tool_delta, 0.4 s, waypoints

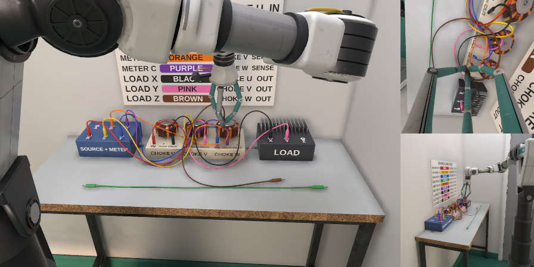R 61 455 873, 1 99 15, 30 -15 94, 6, tips 0 -11 199, 7 5 199, -7 5 199. Base. Camera 616, -2 50 87, 100 3 0

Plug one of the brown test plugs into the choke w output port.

R460540541482504477494t500513496i484492493m515490493 B500500500
